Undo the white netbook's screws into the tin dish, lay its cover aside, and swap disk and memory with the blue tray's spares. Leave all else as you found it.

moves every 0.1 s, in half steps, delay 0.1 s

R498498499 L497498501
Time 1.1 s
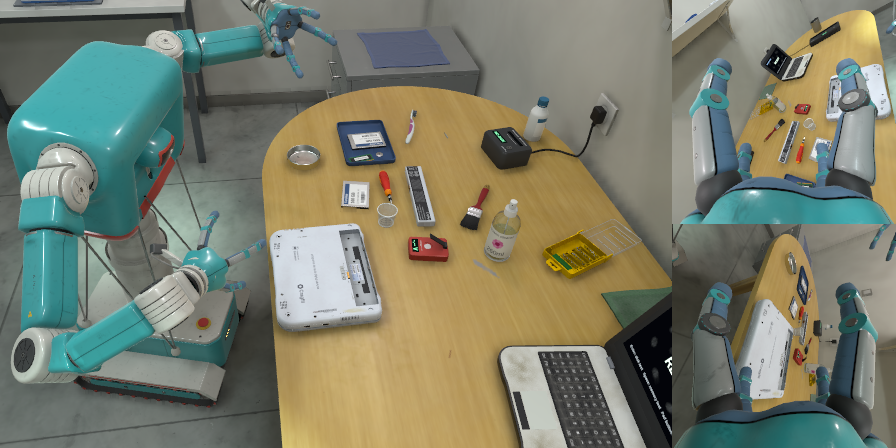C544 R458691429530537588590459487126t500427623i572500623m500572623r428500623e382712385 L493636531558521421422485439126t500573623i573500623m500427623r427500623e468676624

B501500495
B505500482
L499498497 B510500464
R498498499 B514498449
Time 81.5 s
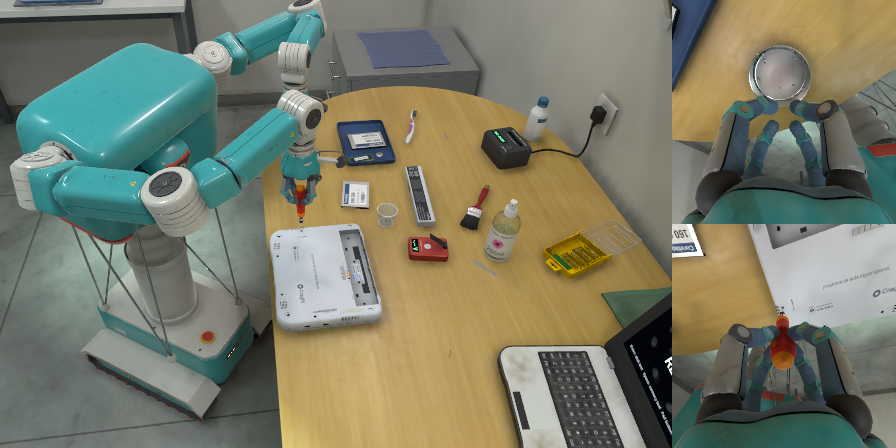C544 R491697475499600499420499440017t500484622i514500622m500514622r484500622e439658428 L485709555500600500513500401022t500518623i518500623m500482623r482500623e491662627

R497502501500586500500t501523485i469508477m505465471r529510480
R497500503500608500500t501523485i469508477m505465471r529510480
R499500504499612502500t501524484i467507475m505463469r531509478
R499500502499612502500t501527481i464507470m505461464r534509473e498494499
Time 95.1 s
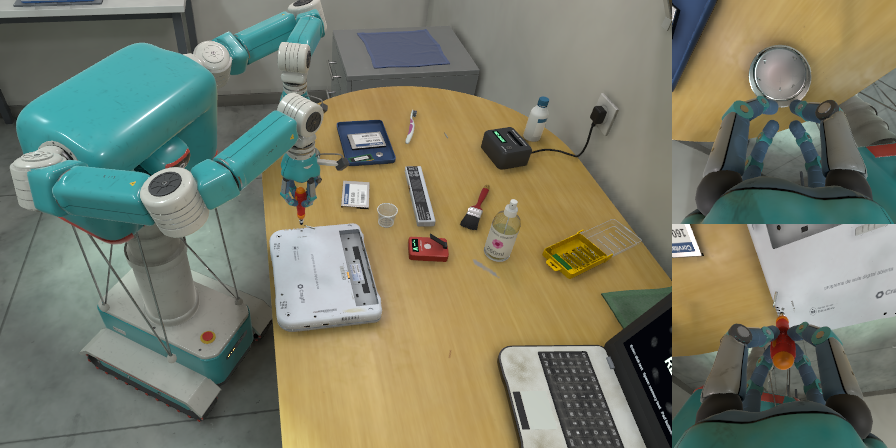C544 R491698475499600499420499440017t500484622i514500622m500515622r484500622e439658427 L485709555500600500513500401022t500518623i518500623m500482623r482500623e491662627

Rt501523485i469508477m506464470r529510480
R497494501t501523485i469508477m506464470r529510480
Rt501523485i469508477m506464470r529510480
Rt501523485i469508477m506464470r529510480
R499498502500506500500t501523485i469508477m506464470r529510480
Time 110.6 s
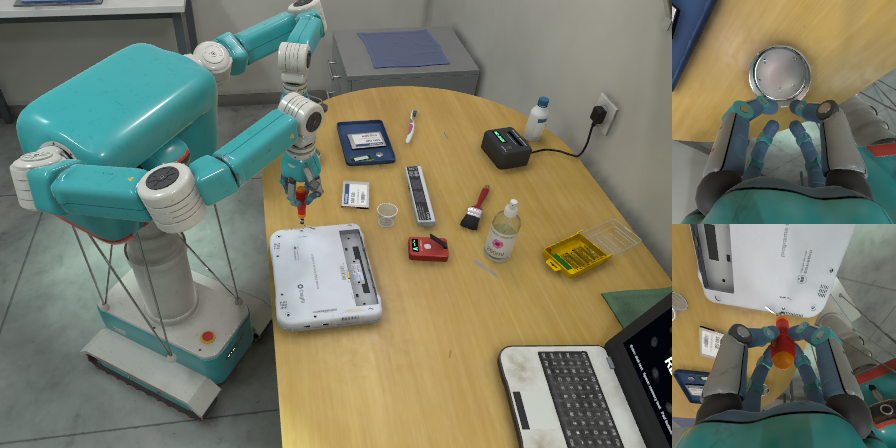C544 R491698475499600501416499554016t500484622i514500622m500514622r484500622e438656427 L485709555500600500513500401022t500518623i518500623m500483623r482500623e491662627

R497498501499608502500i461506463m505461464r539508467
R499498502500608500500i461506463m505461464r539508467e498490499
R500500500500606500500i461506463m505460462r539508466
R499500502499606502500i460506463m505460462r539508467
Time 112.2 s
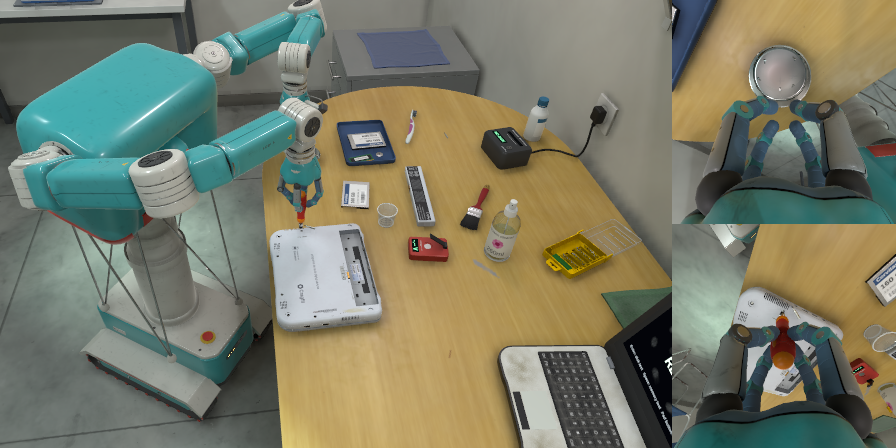C544 R492701475501600500596499471017t500484622i514500622m500514622r484500622e436648428 L485709555500600500513500401022t500518623i518500623m500483623r482500623e491662627

R497496501500618500500i460506462m505460462r539508466
R497496501497616501500i461506463m505461465r539508467e496478511
R497498501499618502500t501530477i461506463m505461464r539508467
R497498501500618500500i461506463m505460462r539508467
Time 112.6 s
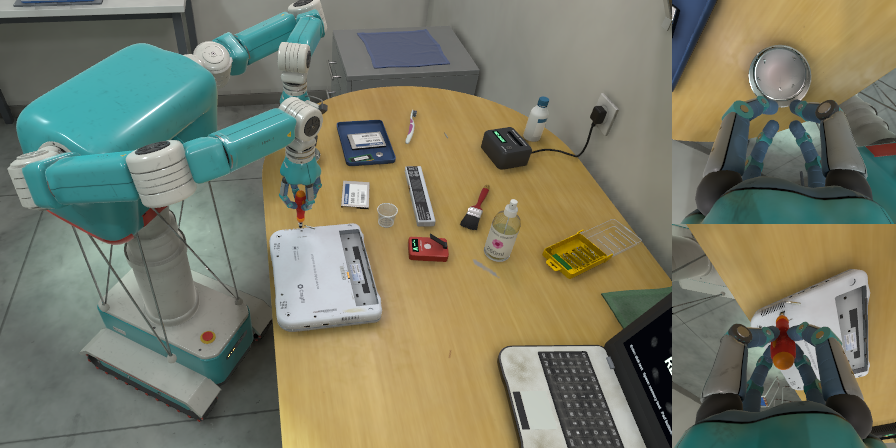C544 R491701475500600499540499408016t500485621i514500622m500515622r484500622e435644429 L485709555500600500513500401022t500518623i518500623m500483623r482500623e491662627

R498498499500618500500i461506463m504460461r539508466e496480509
R497496501499602502500i461506463m505460462r539508466
R497496501500524500500i461506463m505460463r539508467
R498498499500438500500t501528479i462507466m505462466r537508470
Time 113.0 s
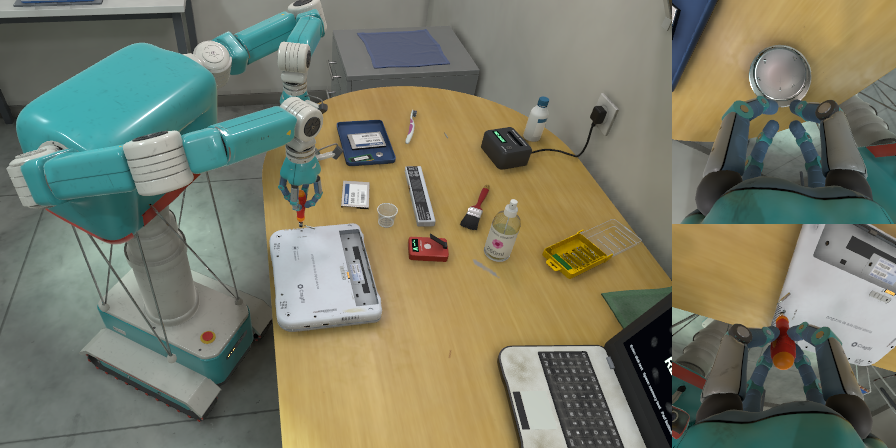C544 R491701475500600499466499406016t500485622i514500622m500515622r484500622e434640431 L485709555500600500513500401022t500518623i518500623m500482623r482500623e491662627

R500496500501396498500t501523485i468508476m506467475r530510479e503514493
R499496502501390498500i468508475m506466473r531509478
R500496500501388498500t501526481i464507470m505461463r535509473
R498498499500386500500t501529478i461506465m504458457r538508468
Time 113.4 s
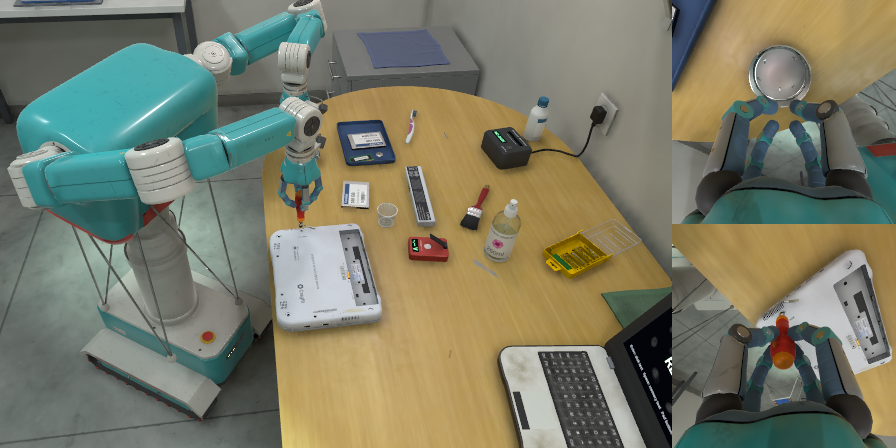C544 R491701475501600499538499408017t500484622i514500622m500515622r484500622e435643430 L485709555500600500513500401022t500518623i518500623m500482623r482500623e491662627

R499498502501388498500t501530476i460506462m504458456r539507466e504514495
R499496504501388498500i460506463m505460462r539508467
R497496501501390498500i461506463m505461465r539508467
R498498499500388500500i461506463m505461464r539508467
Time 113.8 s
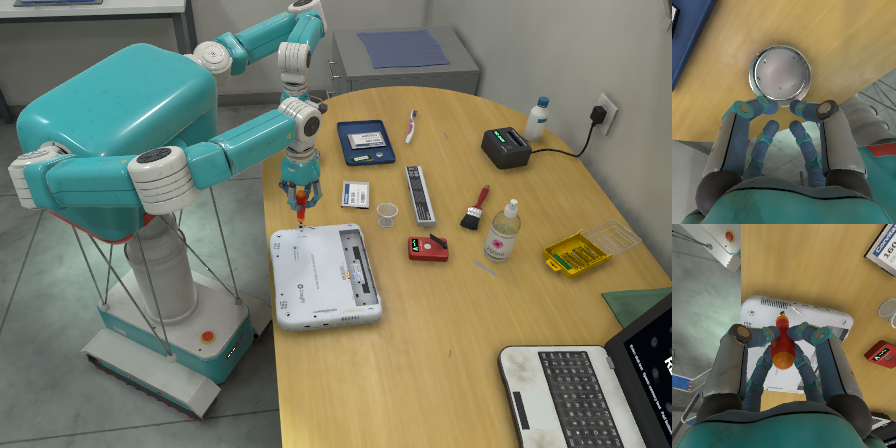C544 R491701475501600500594499466016t500485621i514500622m500514622r484500622e436646428 L485709555500600500513500401022t500518623i518500623m500483623r482500623e491662627

R500496500500388500500t501530477i461506463m505460462r539508467e503510499
R499496502501388498500i461506463m504460461r539508466
R497496503501388498500i461506463m505460462r539508466
R497498501501388498500i461506463m505460462r539508466
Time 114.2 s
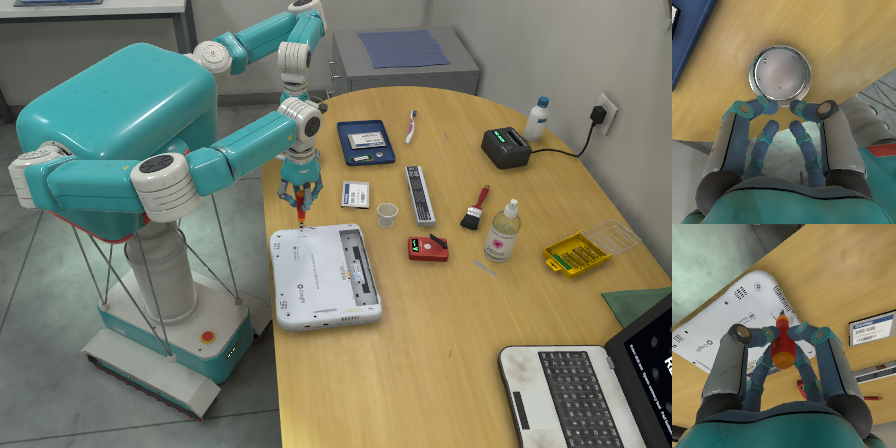C544 R491701475501600501589499546016t500485622i514500622m500515622r484500622e436649427 L485709555500600500513500401022t500518623i518500623m500482623r482500623e491662627

R497496501501386498500i461506463m505460462r539508466e504512500
R497498501501386498500i461506463m505460462r539508466
R497496501499388497500i461506463m505460462r539508466
R498498499498388499500i461506463m505460462r539508466e503506503
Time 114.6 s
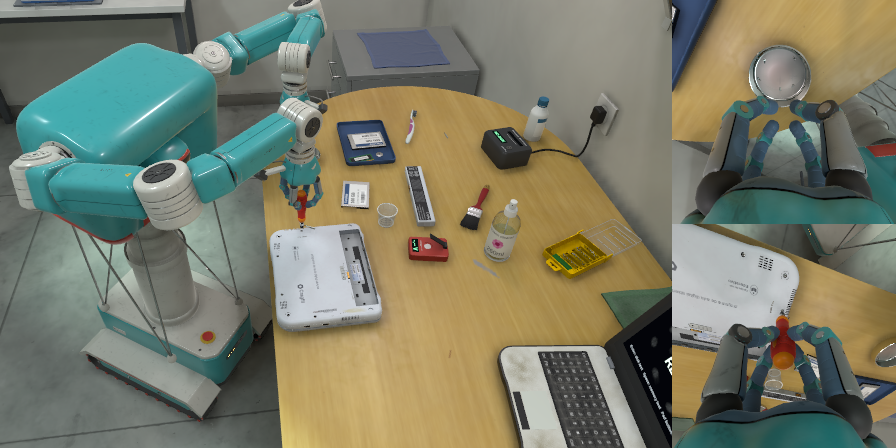C544 R491701475500600502525498597016t500485622i514500622m500515622r484500622e437653427 L485709555500600500513500401022t500518623i518500623m500482623r482500623e491662627

R498498499500388500500i461506463m505460462r539508466
R497496501501388498500i461506463m505460462r539508466
R498496499501388498500i461506463m505460462r539508466
R498496499501388498500i461506463m505460462r539508466
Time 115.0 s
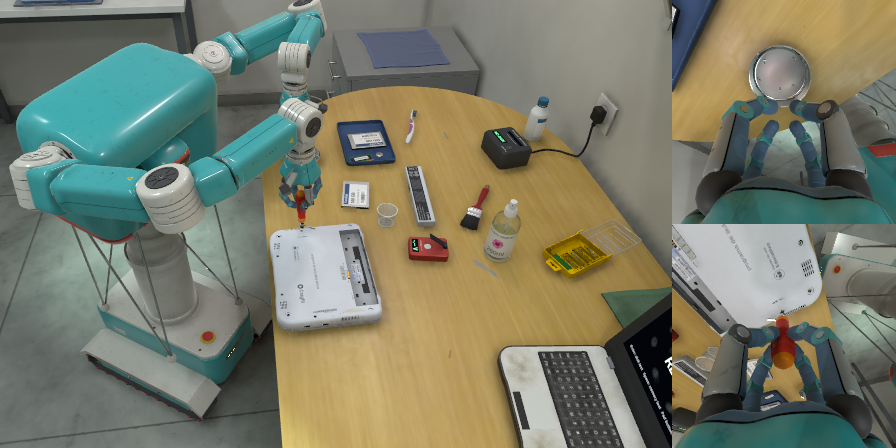C544 R491701475499600501445499584016t500485622i514500622m500515622r484500622e438655427 L485709555500600500513500401022t500518623i518500623m500482623r482500623e491662627

R498498499500388500500i461506463m505460462r539508466e500504500
R498498499501388498500i461507463m505460462r539508466
R500496500501388498500i461507463m505460462r539508466
R498496499501388498500i461507463m505460462r539508466
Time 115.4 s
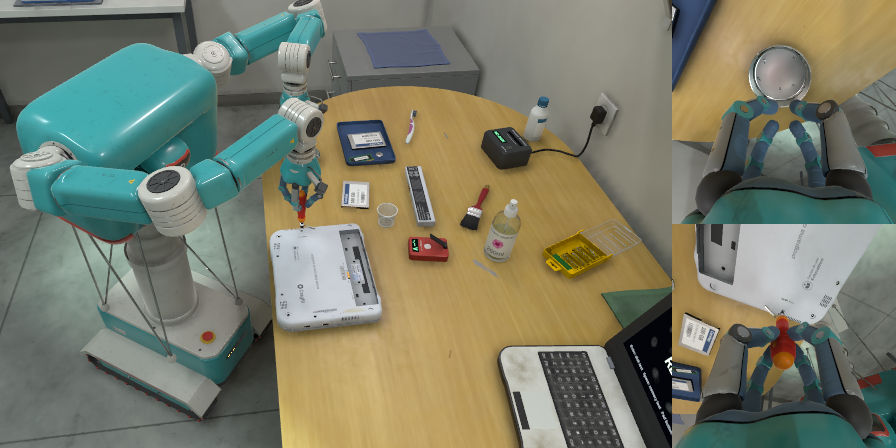C544 R491701475499600500401499516016t500485622i514500622m500515622r484500622e438657427 L485709555500600500513500401022t500518623i518500623m500482623r482500623e491662627

R498496499499388497500i461507463m505460462r539508466e502504501
R499496502499396497500i461507463m505460462r539508466
R499494502500434500500i461507463m505460462r539508466
R498492499i461507463m505460462r539508466
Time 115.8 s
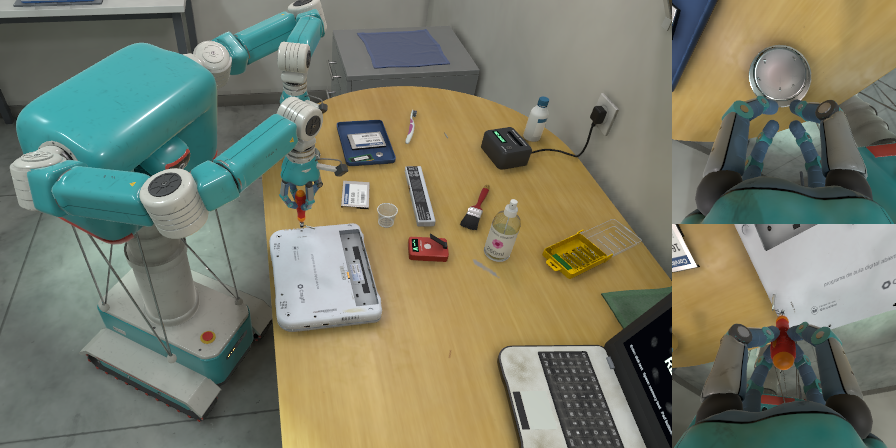C544 R491700475500600499418499443016t500485622i514500622m500515622r484500622e438658427 L485709555500600500513500401022t500518623i518500623m500483623r482500623e491662627

R498490499500496500500t500528480i462507467m505462466r537509470
R497488501t501523485i468508476m506467475r530510479
R499488502t501522486i469508477m506468475r529510480
R500486500i469508477m506464470r529510480
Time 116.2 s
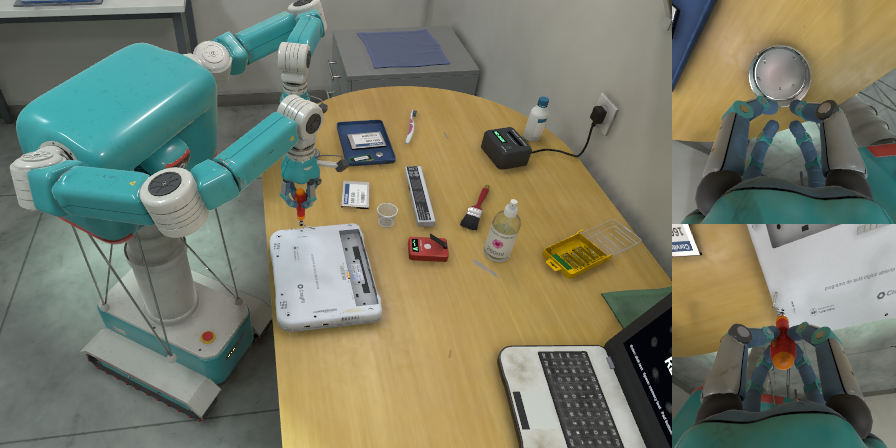C544 R491699475499600499420499439017t500484622i514500622m500515622r484500622e439658427 L485709555500600500513500401022t500518623i518500623m500482623r482500623e491662627

R498484499i469508477m505464470r529510480
R497484501i469508477m505464470r529510480
R497488501i469508477m505464470r529510480
Ri469508477m505464470r529510480
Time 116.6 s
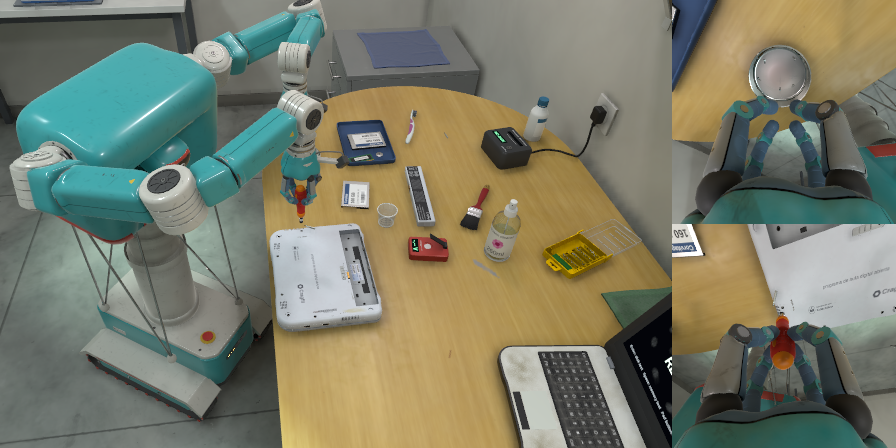C544 R491696475499600499420499440017t500484622i514500622m500514622r484500622e438657428 L485709555500600500513500401022t500518623i518500623m500482623r482500623e491662627

Ri469508477m505464470r529510480
Ri469508477m505464470r529510480
R500498500500508500500i469508477m505464470r529510480
R500500500500546500500i469508477m505464470r529510480
R499500502499588502500i469508477m505464470r529510480e500492500
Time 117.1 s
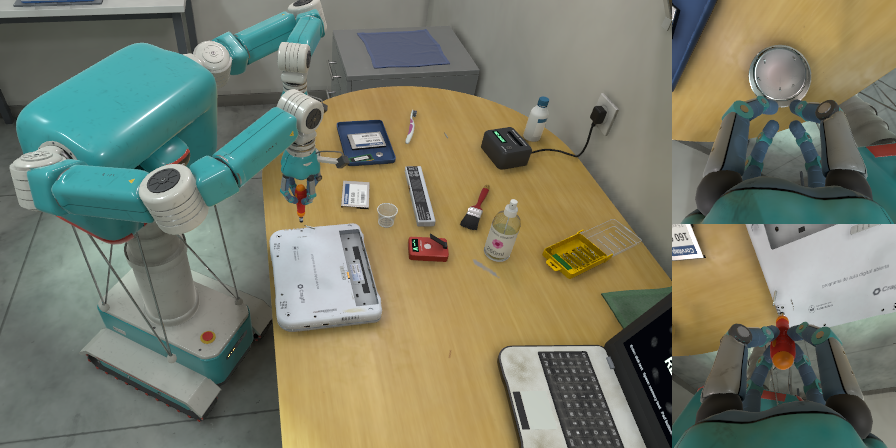C544 R491696475499600499417499445017t500484622i514500622m500514622r484500622e438657428 L485709555500600500513500401022t500518623i518500623m500483623r482500623e491662627

R497500501499608502500i469508477m505464470r529510480
R497498501499610502500t500526482i466507472m505462465r533509475
R497500501499610502500t500528479i463507467m504459460r536508471e496492499
R497498501500612500500t500530476i460506462m504458455r539507466
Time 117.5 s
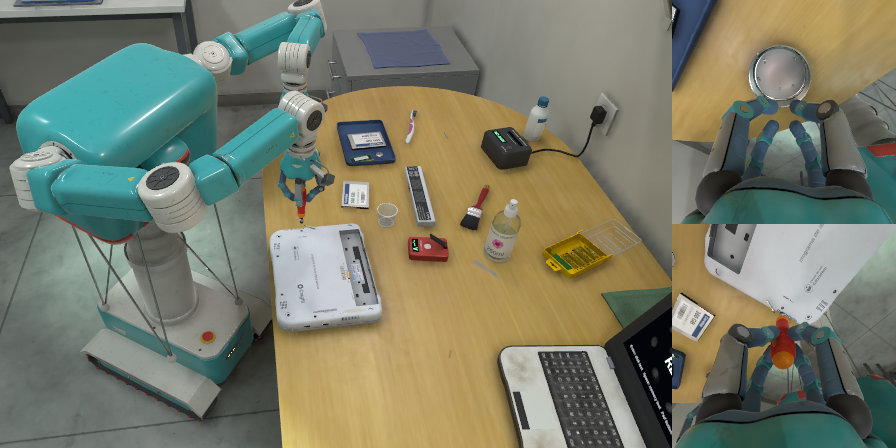C544 R491697475498600500402498519017t500484622i514500622m500514622r484500622e438656428 L485709555500600500513500401022t500518623i518500623m500483623r482500623e491662627

R497496503500612500500i460506462m504459459r539507466
R497498503500612500500i461506463m505461464r539507467
R499498502499612502500i461506463m505461464r539508466e496490499
R499498502499612502500i461506463m505460462r539508466
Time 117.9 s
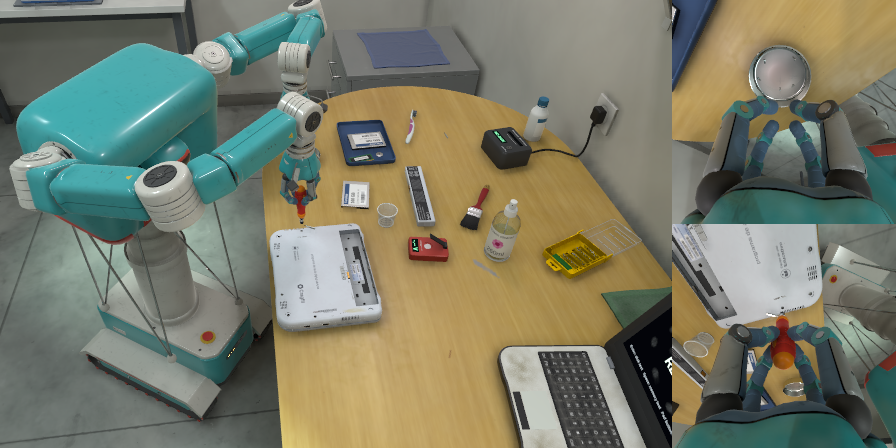C544 R491697475499600501448498585016t500485621i514500622m500515622r484500622e438654427 L485709555500600500513500401022t500518623i518500623m500482623r482500623e491662627

R499498502500614500500i461506463m504460461r539508466e494484498
R499500502500612500500i461506463m505460462r539508466
R499498502499612502500i461506463m505460462r539508466
R499498502499612502500i461506463m505460462r539508466e497486503
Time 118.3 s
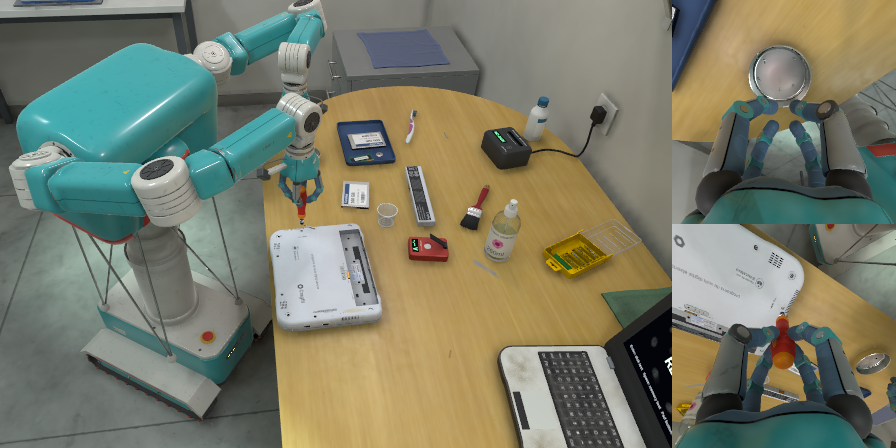C544 R491698475501600502528498596016t500485621i514500622m500515622r484500622e437651427 L485709555500600500513500401022t500518623i518500623m500483623r482500623e491662627

R499498502500610500500i461506463m505460462r539508466
R499498502500612500500i461506463m505460462r539508466
R500498500499612502500t500530477i461506463m505460462r539508466e496484505
R500498500499612502500i461506463m505460462r539508466
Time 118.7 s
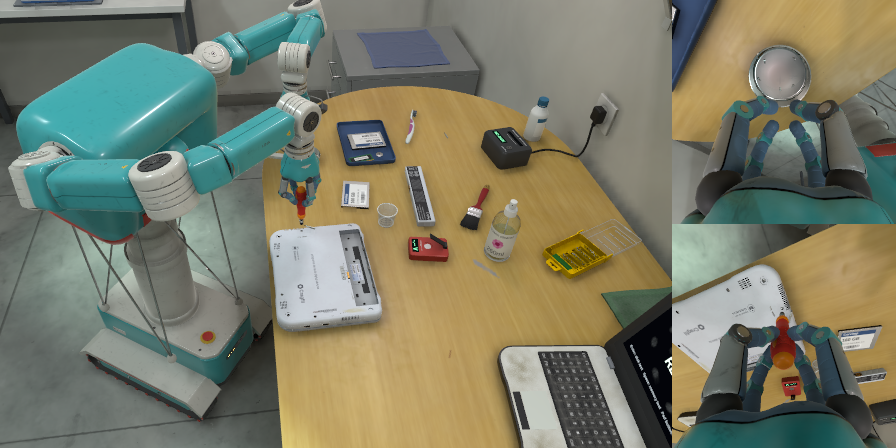C544 R491698475502600501590498544016t500485621i514500622m500515622r484500622e436649427 L485709555500600500513500401022t500518623i518500623m500483623r482500623e491662627

R499498502500610500500i461506463m505460462r539508466
R498500499500612500500i461506463m505460462r539508466
R498498499499614502500i461506463m505460462r539508466e496480509
R497498501499612502500i461506463m505460462r539508466
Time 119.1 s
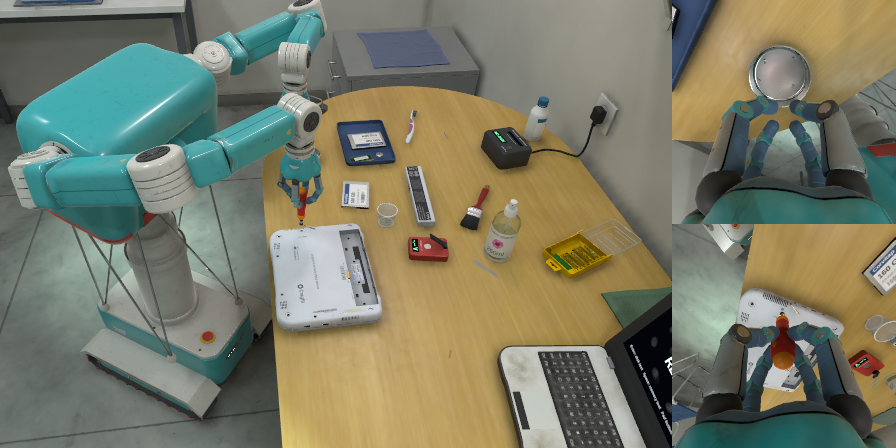C544 R492698475501600500593498464016t500485622i514500622m500515622r484500622e436646428 L485709555500600500513500401022t500518623i518500623m500483623r482500623e491662627

R497498501500612500500i461506463m505460462r539508466
R498498499500610500500i461507463m505460462r539508466
R498498499499612502500i461507463m505460462r539508466e498482512
R497498501497612501500i461507463m505460462r539508466
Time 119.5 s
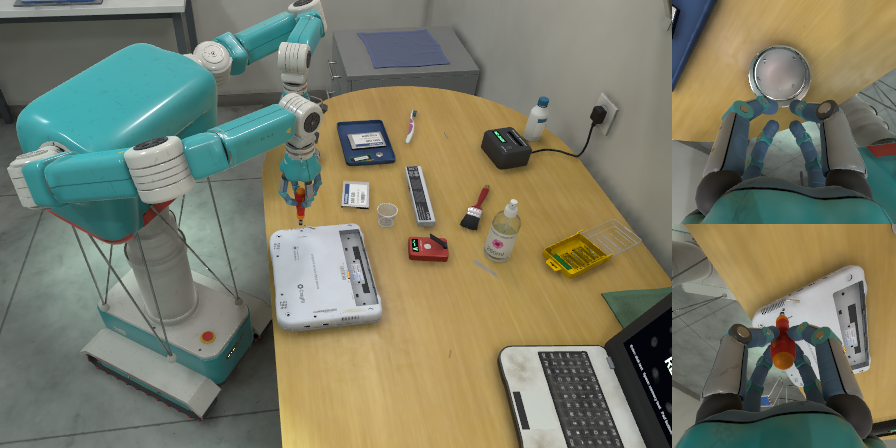C544 R492699475500600499536499407016t500485622i514500622m500515622r484500622e435642430 L485709555500600500513500401022t500518623i518500623m500482623r482500623e491662627

R497498501498612499500i461507463m505460462r539508466
R498500499500604500500i461507463m505460462r539508466e496484509
R498500499500564500500i461507463m505460462r539508466
R499498502500524500500i461507463m505460462r539508466
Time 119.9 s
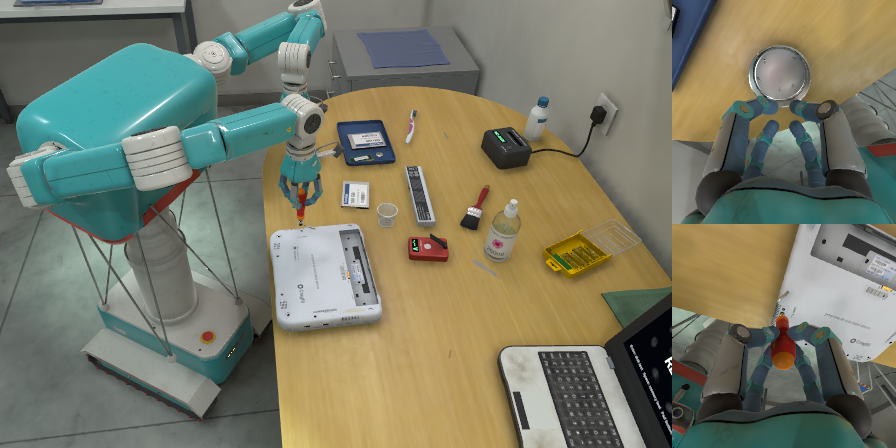C544 R492699474499600499462498408016t500485622i514500622m500515622r484500622e434638432 L485709555500600500513500401022t500518623i518500623m500483623r482500623e491662627

Rt500528480i462507467m505462466r537509470
Rt500523485i468508476m506467475r530510479
R497498501t500522486i469508477m506467475r529510480
Ri469508477m505464470r529510480
Ri469508477m505464470r529510480 Li501500501
Ri469508477m505464470r529510480 Lt500508502i511500503m500492502r489500503
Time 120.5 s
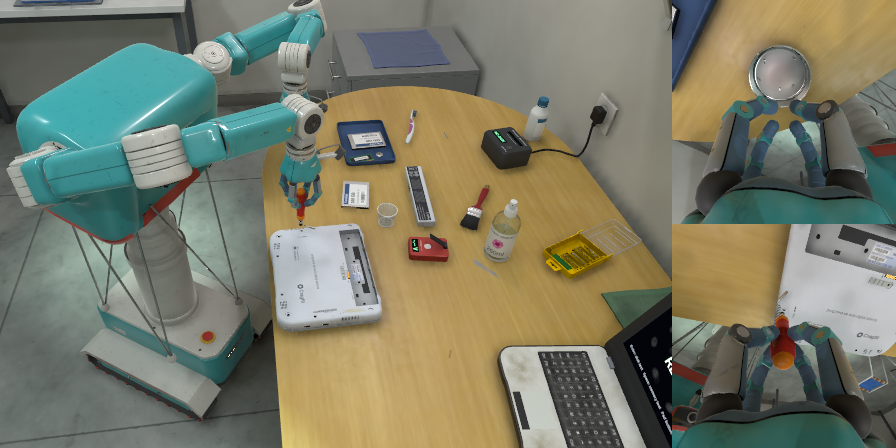C544 R491699475499600499457498410017t500484622i514500622m500514622r484500622e434638433 L485709555500600500513500401022t500518623i518500623m500482623r482500623e491662627

Ri469508477m505464470r529510480 Lt500524505i534500505m500474505r465500505
Ri469508477m505464470r529510480 Lt500539504i563500494m500462503r444500498
Ri469508477m505464470r529510480 Lt500539500i563500485m500459499r439500487
Ri469508477m505464470r529510480 Lt500532495i543500484m500466495
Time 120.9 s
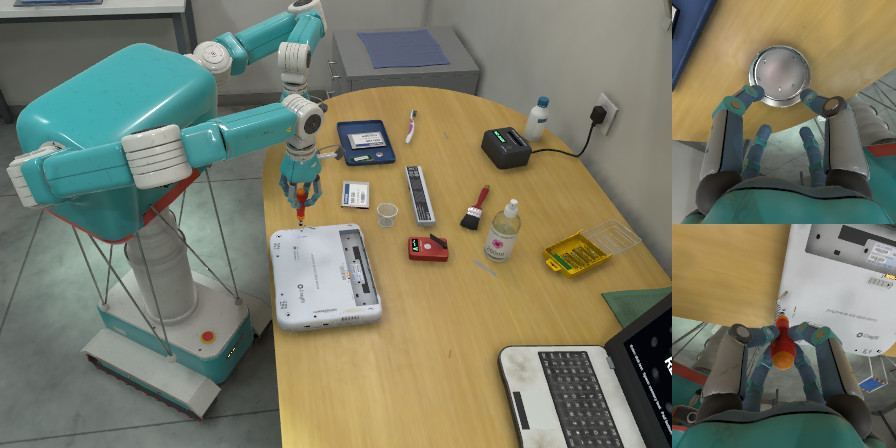C544 R491699475499600499458498409017t500484622i514500622m500514622r484500622e434638433 L485709555500600500513500401065t500540629i548500629m500462628r453500629e491662627

Ri469508477m505464470r529510480 Lt500519495r477500488
Ri469508477m505464470r529510480 Li510500492m500489497r489500492
Ri469508477m505464470r529510480 Li507500494r491500493
Ri469508477m505464470r529510480 Lt500496499m500503499
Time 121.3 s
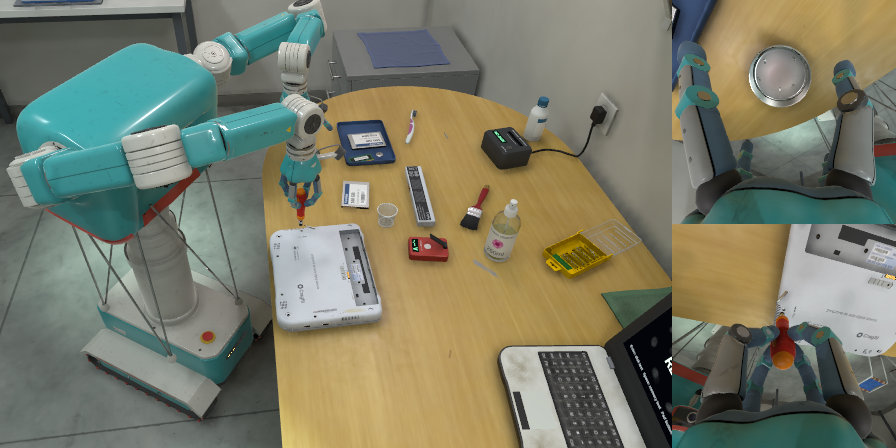C544 R491699475499600499458498409017t500484622i514500622m500514622r484500622e434638433 L485709555500600500513500401126t500572624i591500613m500429624r410500614e491662627

R498490499i469508477m505464470r529510480 L497496501t500488500m500511500
R498478499i469508477m505464470r529510480 L497492501m500511500
R499460497501496498500i469508477m505464470r529510480 L500484500500502500500t500490499m500511499
R498448493506488496500i469508477m505464470r529510480 L500480500499504497500t500493499m500510499
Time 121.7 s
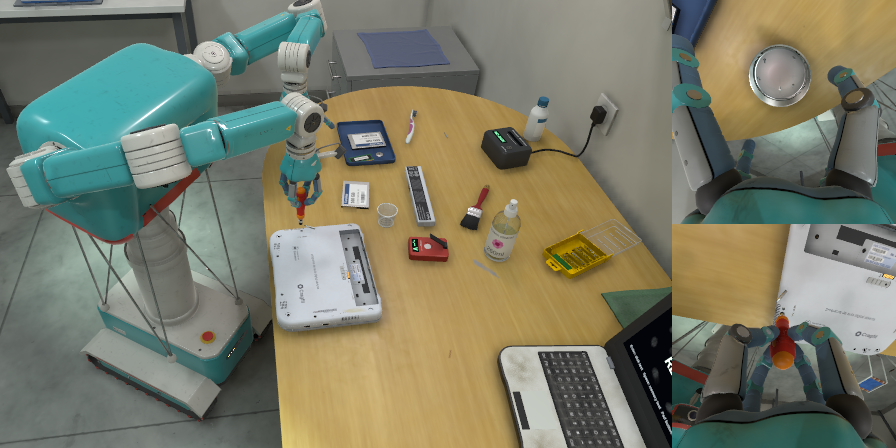C544 R491697475499600499458498409017t500484622i514500622m500514622r484500622e433637433 L485708555500600500513500401112t500562624i596500609m500437624r404500609e491662627

R499460480517466489500i469508477m505464470r529510480 L498474499499504497500t500495500m500511500
R498482465526444482500i469508477m505464470r529510480 L498470495499506497500t500495500m500512500
R499498457528436476500t500524484i467508475m505463468r531509478e463528411 L501472481499508497500t500494500m500512499
R499502457526434471500t500527481i464507470m505461463r535509473 L501478468500510496500t500493500m500512496
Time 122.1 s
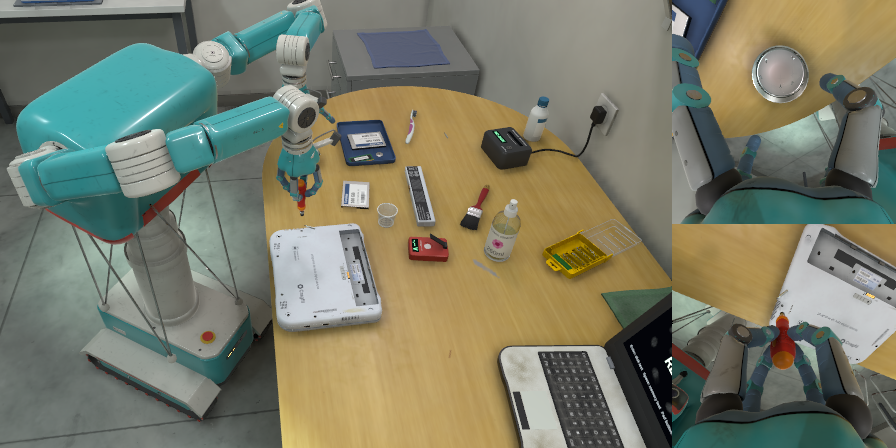C544 R492690471505599510481511402017t500484622i514500622m500514622r484500622e429637424 L485703554502600499510499400092t500555623i596500608m500450623r404500608e491660626

R498504459525434467500t500529478i462506466m504458458r538508469 L503486458498510495500t500492500m500512492
R498506459522436463500t500530476i460506463m504458457r539507466 L503494452498508495500t500492500m500513489
R498506459520438458500i461506463m504460461r539507466 L503498448500508496500t500492498m500511492
R498506459519438456500i461506463m505461464r539507466 L503496448498510493500t500492495m500511496
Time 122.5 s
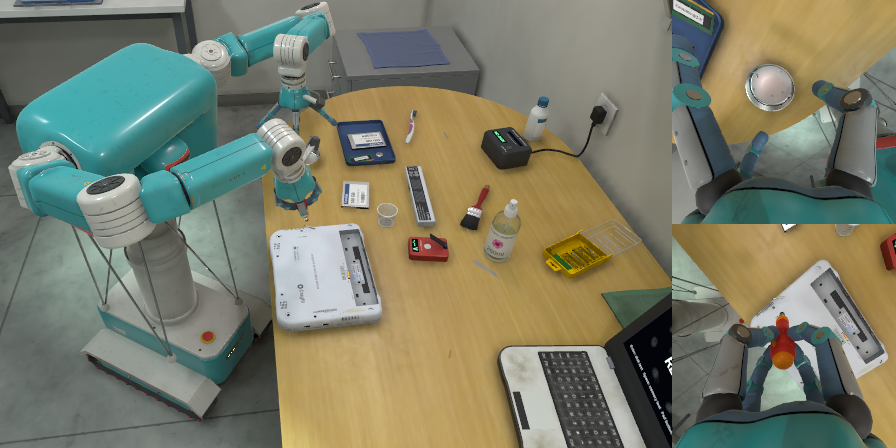C544 R492692462517592534532528409016t500484622i514500622m500514622r484500622e421647406 L486701546505600498503498400066t500546623i596500608m500466616r404500608e498662617

R497506456518442451500i461506463m505461463r539508466 L503496448498510493500t500490492m500510499
R498506459515444448500i461506463m505460462r539508466e454564451 L504498450498508495500t500489490m500513499
R498508459512446445500i461506463m504460462r539508466e457562460 L504498448500508496500t500489492m500511499e518500447
R500508460512450440500i461506463m505460462r539508466 L504498448500508496500t500492496m500506499e512488451
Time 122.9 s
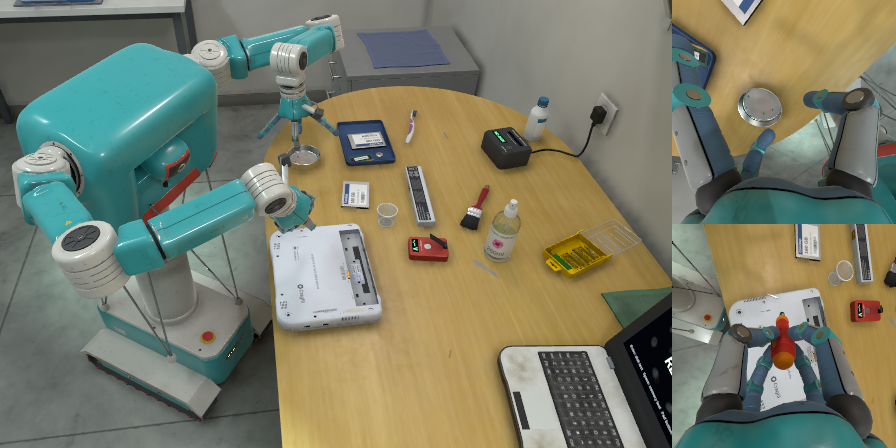C544 R492693454527578556575519437016t500485621i514500622m500515622r484500622e412660394 L487701534509600497496497400042t500533615i596500608m500478612r404500608e504664604

R498504459511454438500i461506463m505460462r539508466 L503496448498510495500t500494499m500504500e507480453
R497510458509456437500t500528479i462507467m505462466r537508470 L502500449498510495500t500495500
R500508460506460432500t500524485i468508476m506467475r531510478 L504498448498510493500t500495500
R500508460505464429500t500526481i465507470m505463468r535509473 L504496448498508495500t500494500
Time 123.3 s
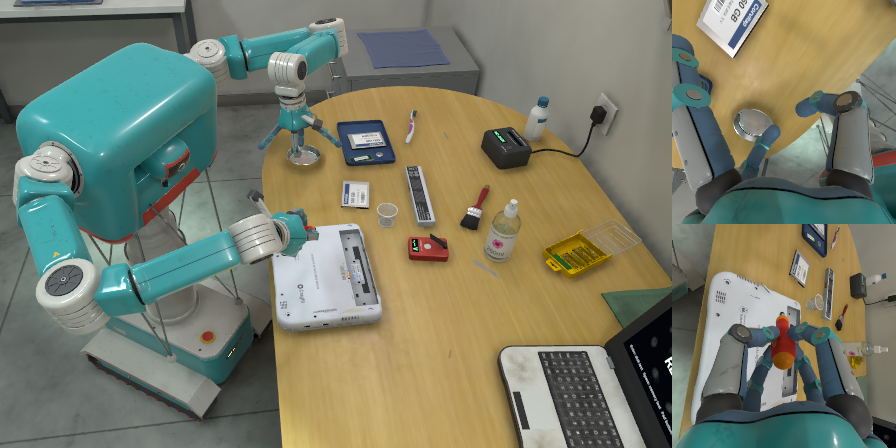C544 R493695445535559573593485467016t500485621i514500622m500515622r484500622e405675387 L489701523512599495489497401026t500524611i596500608m500485611r404500608e506662593

R497506463506472434500t500526482i465508471m505461464r534509474 L502496449500508496500t500494500
R497506467504478439500t500523485i469508477m505464470r529510480 L504498450500510494500t500495500
R498504476502484454500i469508478m506466473r529510480 L504498448498510493500t500495500
R499502487500490470500i469508477m506465471r529510480 L504498450498508495500t500499499i500500501m500503498
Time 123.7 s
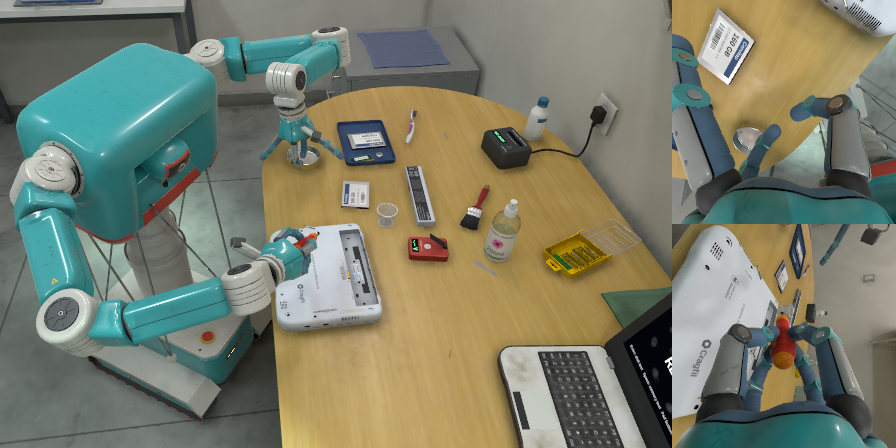C544 R493697437541536584581443485017t500484622i514500622m500514622r484500622e400691387 L490701512516599494482497402018t500517611i596500608m500486611r404500608e507662581

R500498496501494485500i469508477m505464470r529510480 L504496450500508496500t500497498i498500502m500507496r502500502
R498498499500498496500i469508477m505464470r529510480 L503496448500510494500t500499500i500500501m500499500r500500499
Ri469508477m505464470r529510480 L503498448498510493500m500498501
Ri469508477m505464470r529510480 L502498449498508495500i501500499
